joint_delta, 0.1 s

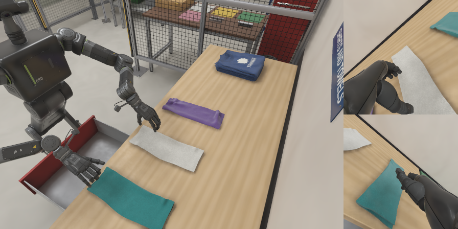R joints 52 56 -75 112 13 -57 74, 512 -234 895, 27 0 -96, 96 1 27, 0, tips 65 95 80, 23 80 105, 5 84 111, -13 78 106, -37 100 104. L joints 59 26 -64 87 29 -74 55, 592 109 925, 6 0 -100, -100 -1 -6, 83, tips 15 3 124, 21 -96 125, 4 -96 125, -13 -96 122, -28 -97 106. Torso joints 346. Base. Camera 1053 -459 1761, -34 61 -72, 88 48 0

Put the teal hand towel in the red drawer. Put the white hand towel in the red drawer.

R549453499424590500434500t500501499i500500500m500500500r500500500l500500500 L509490489467503524497500t500500500i500500500m500500500r500500500l500500500 B500500500
